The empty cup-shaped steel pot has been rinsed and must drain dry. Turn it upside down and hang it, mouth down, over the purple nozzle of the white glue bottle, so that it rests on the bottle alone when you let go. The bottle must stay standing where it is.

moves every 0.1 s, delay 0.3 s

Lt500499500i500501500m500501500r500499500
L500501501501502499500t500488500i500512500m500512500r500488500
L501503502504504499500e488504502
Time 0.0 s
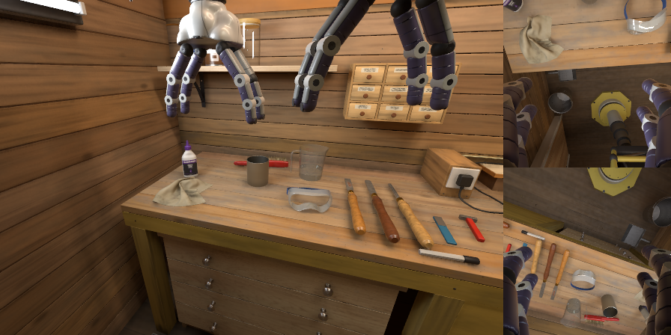C523 R552510360500600500400500491202t529383735i529616735m471616735r471384735e594469258 L475524406500600500593500464202t529617735i529383735m471383735r471617735e394474327

L501506505509509497500t500490500i500511500m500511500r500489500e474509504
L503510508514515495500t500494500i500511500m500511500r500489500e460514503
L505513513518520492500t500495500i500511500m500511500r500489500e448523506
L508514518521523490500t500494500i500511500m500511500r500489500e442528505
L511515524523524488500t500493500i500511500m500511500r500489500e441530503
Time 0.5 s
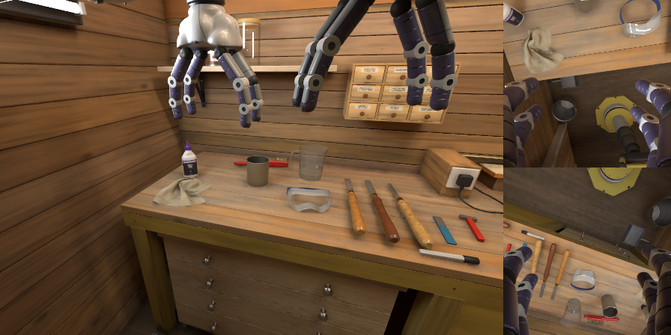C523 R553510360500600500400500491202t529383735i529616735m471616735r471384735e594469258 L476526409504599512587502451178t529602735i529399735m471399735r471601735e384477328

L514515527524524487500t500492500i500511500m500511500r500489500
L517516532525523487500t500492500i500511500m500511500r500489500
L520517537525522486500t500492500i500504500m500504500r500496500
L523517540524519485500t500491500i500504500m500504500r500496500e460546510
L525518544523517483500t500491500i500504500m500504500r500496500e467547512
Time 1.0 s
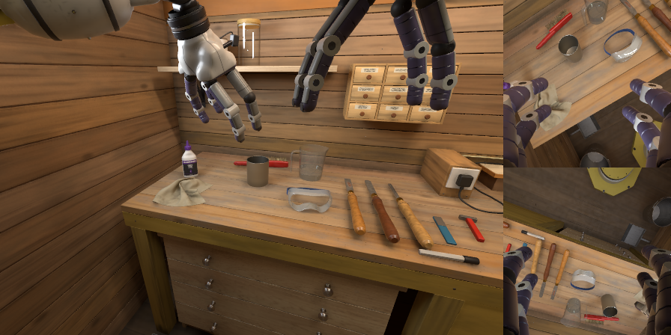C523 R553510360500600500400500491202t529383735i529616735m471616735r471384735e594469258 L484534424531584545561518423148t529591735i529417735m471417735r471583735e358493331

L526518546521513482500t500502500i500502500m500502500r500498500e476546514
L525520549519510482500t500495500i500514500m500514500r500486500e485545517
L524522550517506481500t500496500i500501500m500501500r500499500e493541518
L521523548513502480500e500536519
L516522537509499482500
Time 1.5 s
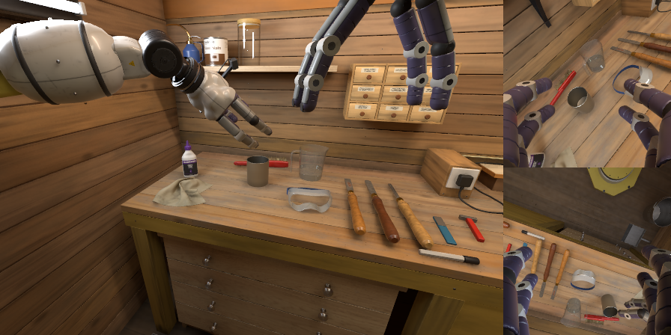C523 R552510360500600500400500491202t529383735i529616735m471616735r471384735e594469258 L500542448562552558545537419134t529583735i529424735m471424735r471576735e347514339

L510519527505497485500
L506518522503496487500
L503518519501495488500
L500518516500494488500e497553514
L498516514499493488500e498551512
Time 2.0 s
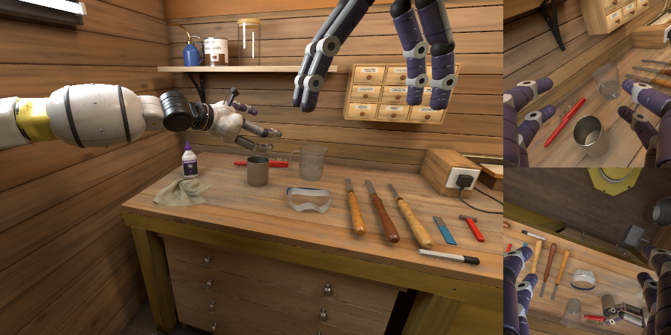C523 R553510360500600500400500491202t529383735i529616735m471616735r471384735e594469258 L508552468572526565556533424130t529578735i529423735m471423735r471577735e349530349

L498518514499493488500e499548510
Re500500501 L496518511498493487500e499548508
L493522508496492487500
L491523507496491487500
L491520505497492488500
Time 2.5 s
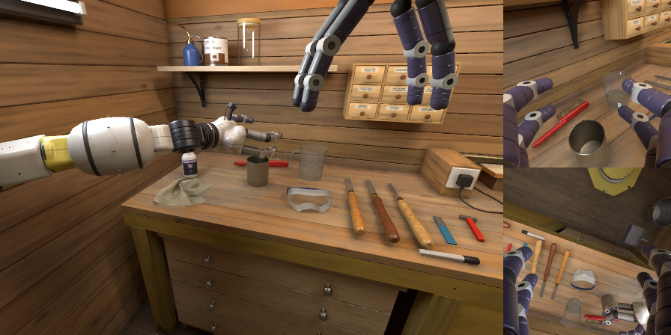C523 R553510360500600500400500491202t529383735i529616735m471616735r471384735e593469258 L508560475568514572570518431130t529578735i529423735m471423735r471577735e349552354

L492515504498494491500
L495509502499496495500e500523500
Le502513501
hold
L500501501
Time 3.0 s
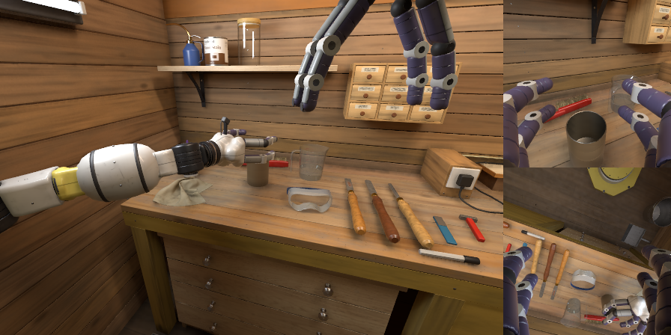C523 R553510360500600500400500491202t529383735i529616735m471616735r471384735e594469258 L503568477561509579579501439130t529578735i529423735m471423735r471577735e349571355

hold
hold
L500508500t500497500i500504500m500504500r500496500e501511500
L500516500e501523499
L500522501500500499500t500497500i500504500m500504500r500495500e503533499
L501525501t500497500e504540498
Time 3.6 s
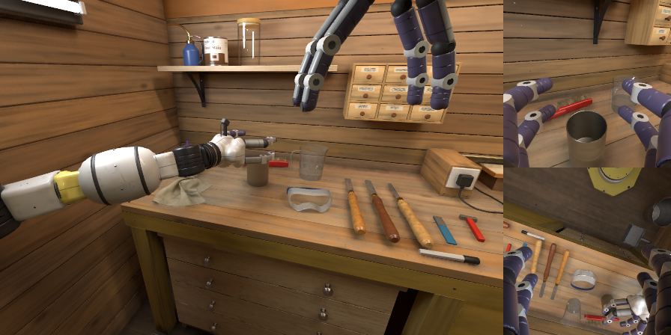C523 R553510360500600500400500491202t529383735i529616735m471616735r471384735e594469258 L503569478560508579579501439130t529578735i529423735m471423735r471577735e349573355

L501527501t500502500i500500499m500500499r500500499e507547497
L501528501t500495500i500511500m500511500r500490500e509552495
L502528501t500501500i500501500m500501500r500499500e510553493
L502531502t500492499i500511500m500511500r500490500e512555491
L502531503t500500499i500495500m500495500r500505500e515554490
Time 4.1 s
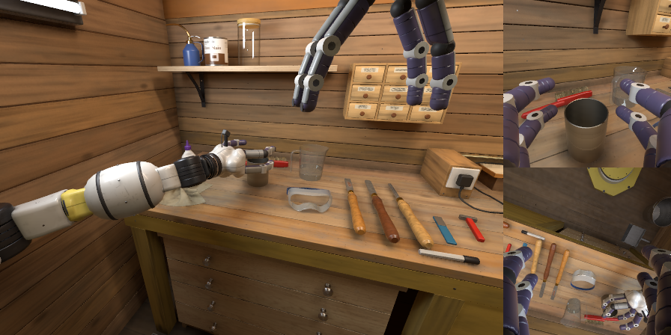C523 R553510360500600500400500491202t529383735i529616735m471616735r471384735e594469258 L504581478561509579579500439122t529575735i529427734m471427734r471572734e351593354

L501531502e515552488
L501526501t500503500e513543489
L500517502e510531491
L501509501e508518495
Le505509498
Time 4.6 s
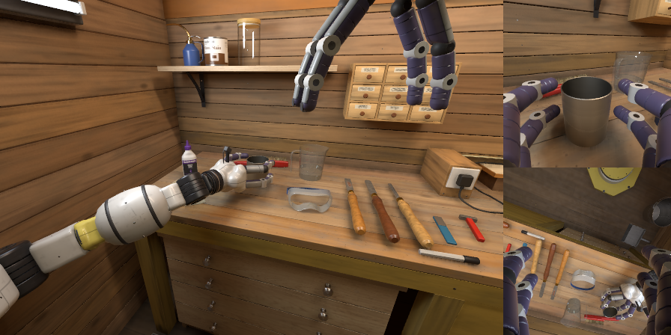C523 R553510360500600500400500491202t529383735i529616735m471616735r471384735e594469258 L504597479561509579579500439117t529572734i529429735m471429735r471571735e357617349

hold
hold
hold
hold
Lt500494500i500505500m500505500r500495500
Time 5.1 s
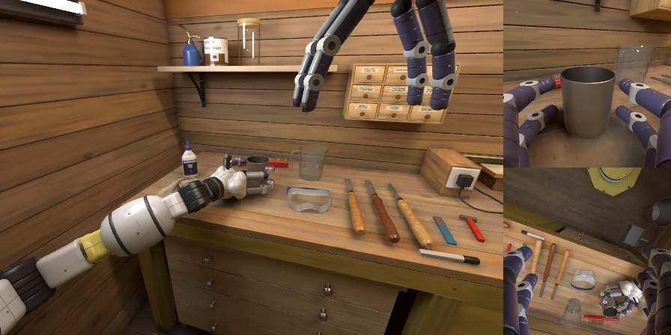C523 R553510360500600500400500491202t529383735i529616735m471616735r471384735e594469258 L504601479561508579579500439119t529572734i529428735m471428735r471572735e359621348

hold
Lt500495500i500505500m500505500r500495500
Lt500495500i500505500m500505500r500495500
Lt500495500i500505500m500505500r500495500
Lt500495500i500505500m500505500r500495500
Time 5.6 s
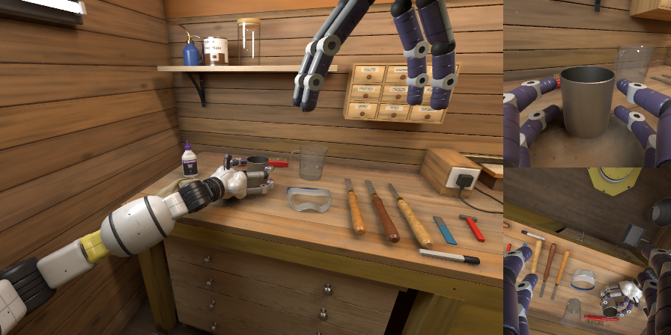C523 R553510360500600500400500491202t529383735i529616735m471616735r471384735e594469258 L504601479561508579579500439109t529567734i529432735m471432735r471568735e359621348

Lt500495500i500505500m500505500r500495500
Lt500495500i500505500m500505500r500495500
Lt500495500i500505500m500505500r500495500
Lt500495500i500505500m500505500r500495500
Lt500501500i500501500m500501500r500495500
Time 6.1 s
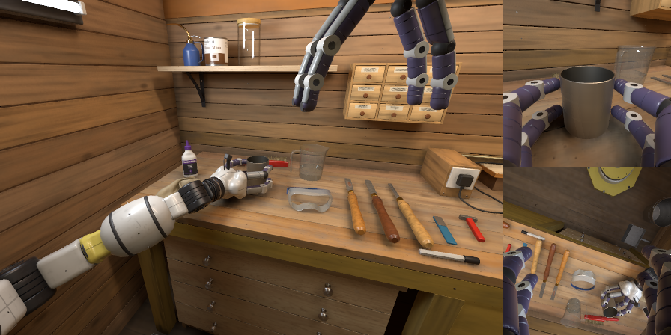C523 R553510360500600500400500491202t529383735i529616735m471616735r471384735e594469258 L504601479561508579579500439094t529559734i529439735m471439735r471561735e359621348

Lt500501500r500499500
Lt500494499i500509499m500509499r500492499
Lt500487498i500518497m500518497r500483497
L500499500t500483498i500524496m500524496r500476496
L500494500r500477496e501500500
L499487500t500484497e503500501
L495477500499500500500e501496502
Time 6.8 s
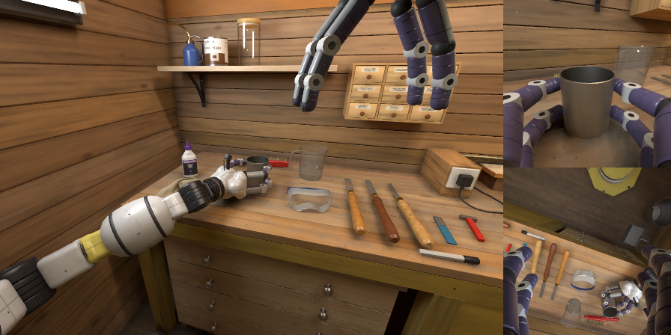C523 R553510360500600500400500491202t529383735i529616735m471616735r471384735e594469258 L504601479561508579579500439088t529556734i529443734m471443734r471556734e359621348

L490468502497499497500e497490504
L482460503491497488500e495489503
L475458504484495480500e496494501
L471461505479495473500
L469467506476494469500
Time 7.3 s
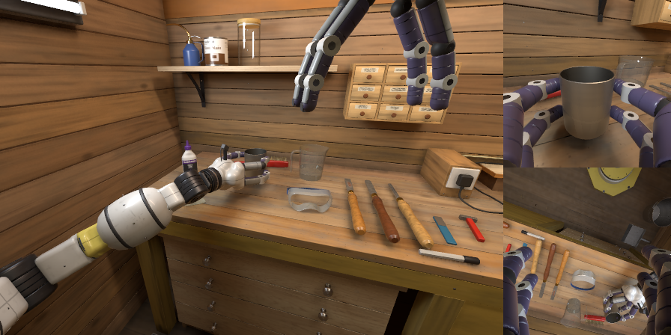C523 R553510360500600500400500491202t529383735i529616735m471616735r471384735e594469258 L500587480559508580580490441088t529556734i529443734m471443734r471556734e358619349

L465471507476493468500
L462470508478493468500
L461473508478493468500
L460476509478493466500e504510496
L459478509478493466500e500507496
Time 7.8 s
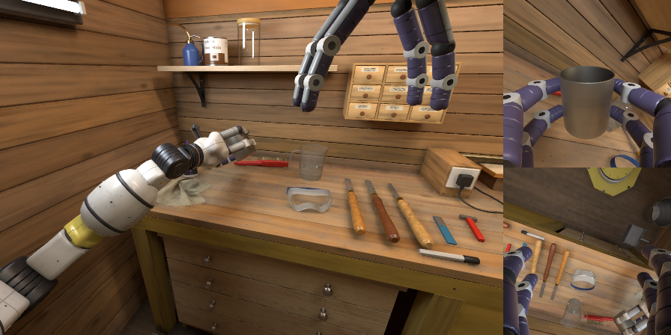C523 R553510360500600500400500491202t529383735i529616735m471616735r471384735e594469258 L482569482557510582561428467088t529556734i529443734m471442734r471556734e359622348

L458479510478493466500e504509497
L460482509478494466500
L460484509478495465500
L459485510478495465500
L460487510478495465500
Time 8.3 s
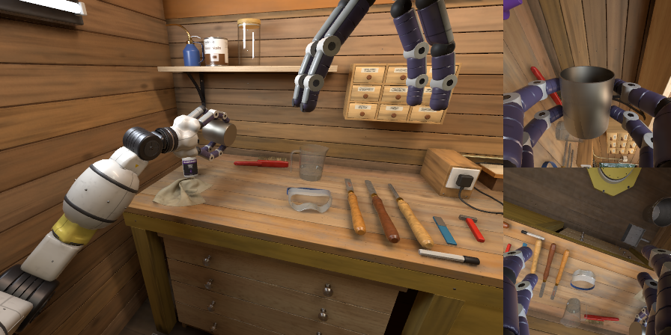C523 R553510360500600500400500491202t529383735i529616735m471616735r471384735e594469258 L460557487555510583502401511088t529556734i529443734m471442734r471556734e361627346

L461488510478496464500
L462491510477497464500
L465494510477497464500
L468497509477498465500
L474503508479499469500
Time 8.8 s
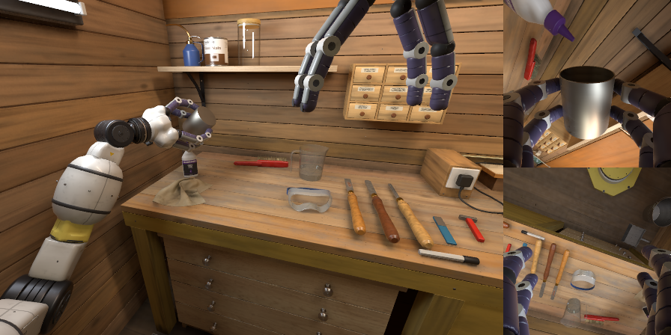C523 R553510360500600500400500491202t529383735i529616735m471616735r471384735e594469258 L438550491557508582441435547088t529556734i529443734m471442734r471556734e369632347

L480506506482499472500e520508502
L490507503487499481500e517509501
L497507502492499489500
L499503502497498496500
L500501501
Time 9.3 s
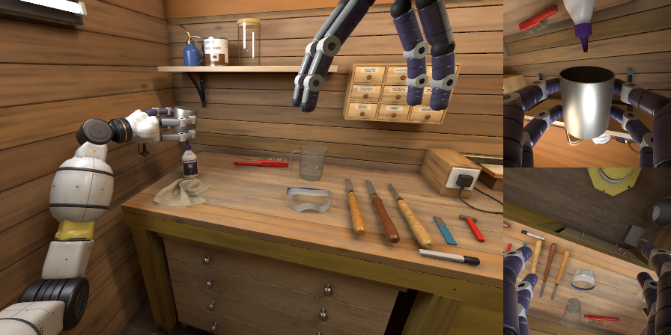C523 R553510360500600500400500491202t529383735i529616735m471616735r471384735e594469258 L426550493561504579421495561088t529556734i529443734m471442734r471556734e379635349

hold
L501501500
hold
hold
L500503501
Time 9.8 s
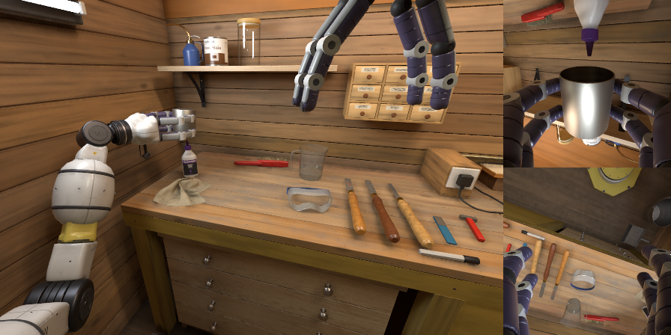C523 R553510360500600500400500491202t529383735i529616735m471616735r471384735e594469258 L425551494560504580420500560088t529556734i529443734m471443734r471556734e380636348

L500509502
L500520502499500500500
L499531502
L500539502
L500543502500501500500e503522484
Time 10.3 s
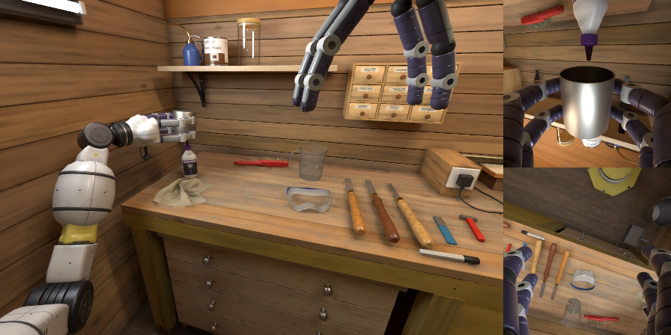C523 R553510360500600500400500491202t529383735i529616735m471616735r471384735e594469258 L425555495560505580420500560088t529556734i529443734m471443734r471556734e380638347

L500541501e504521484
L499537501e503519485
L500531500
L500524500
L500515500
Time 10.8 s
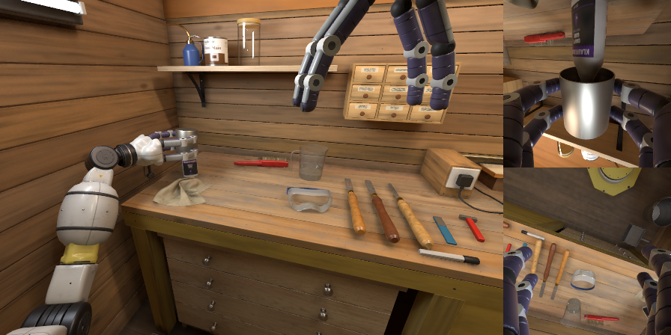C523 R553510360500600500400500491202t529383735i529616735m471616735r471384735e594469258 L425576495560505580420500560088t529556734i529443734m471443734r471556734e381649339

L500508500
L500505500499500501500
L500502500
hold
hold
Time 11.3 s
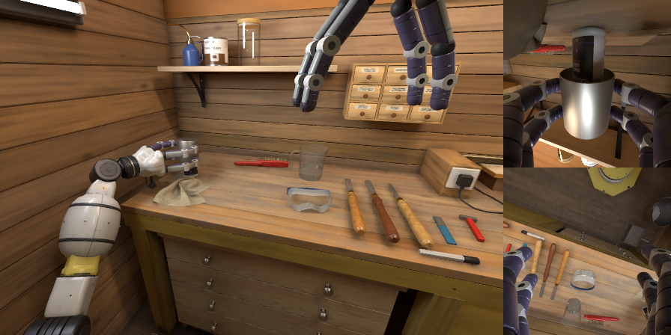C523 R553510360500600500400500491202t529383735i529616735m471616735r471384735e594469258 L425584495560505580420500560088t529556734i529443734m471442734r471556734e381653336

Lt500489499i500516498m500516498r500484498
L500501500t500497500i500505500m500505500r500495500
Lt500501500i500499500m500499500r500501500
L500500500t500503500i500497500m500497500r500503500
L501499500t500505500i500495500m500495500r500506500
L500499500t500519500i500482500m500482500r500519500
L497498497t500525500i500476500m500476500r500525500
L494497493t500519500i500482500m500482500r500519500
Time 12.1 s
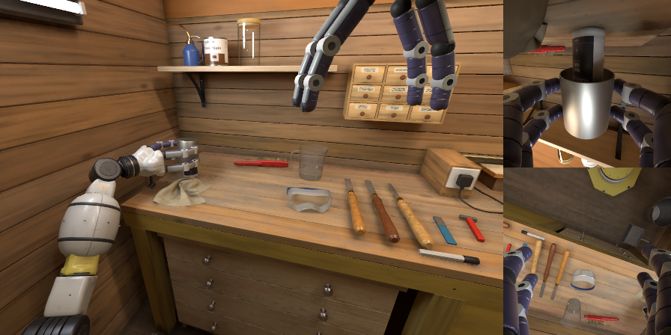C523 R553510360500600500400500491202t529383735i529616735m471616735r471384735e594469258 L425584495560506580420500560095t529560735i529439735m471439735r471559735e381652336

L490494487
L485491480t500501500
L480486473e486505490
L476483469
L475478467
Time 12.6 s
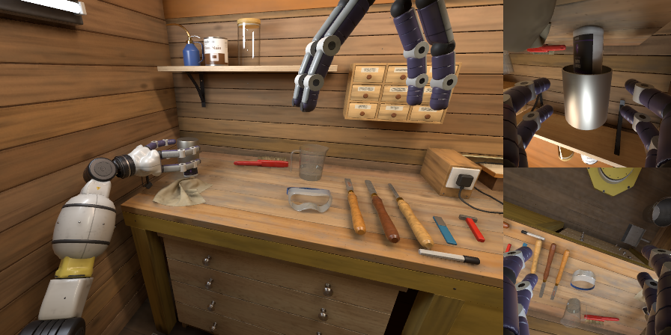C523 R553510360500600500400500491202t529383735i529616735m471616735r471384735e594469258 L421581490560505580420500560141t529584735i529417735m471417735r471583735e377654333

L475476468500501500500
L478478471
L481481476
L487486483e491496499
L492490490
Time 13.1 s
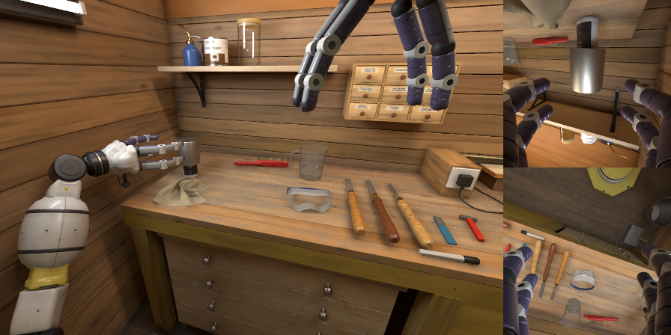C523 R553510360500600500400500491202t529383735i529616735m471616735r471384735e594469258 L408571473559505581419500559140t529583735i529417735m471417735r471583735e367655327

L497495496
hold
hold
L500500500
hold
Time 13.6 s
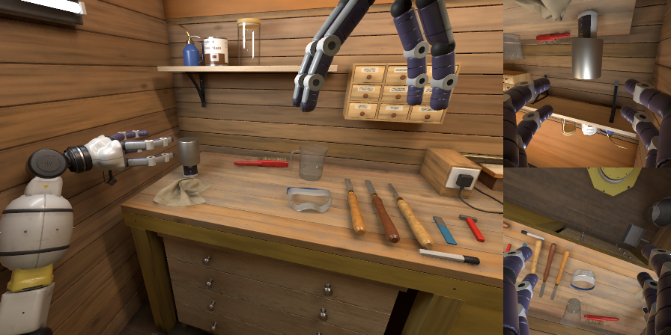C523 R553510360500600500400500491202t529383735i529616735m471616735r471384735e594469258 L404566467560506580420500560140t529583735i529417735m471417735r471583735e364654327

hold
hold
hold
hold
hold
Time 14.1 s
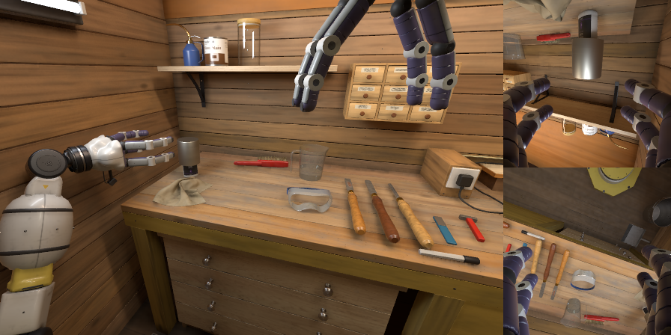C523 R553510360500600500400500491202t529383735i529616735m471616735r471384735e594469258 L404566467560505580420500560140t529583735i529417735m471417735r471583735e364654327

hold
hold
hold
hold
hold
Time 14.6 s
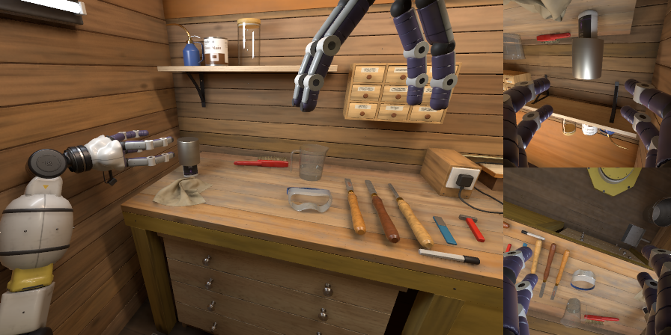C523 R553510360500600500400500491202t529383735i529616735m471616735r471384735e594469258 L404566467560505580420500560140t529583735i529417735m471417735r471583735e364654327

done
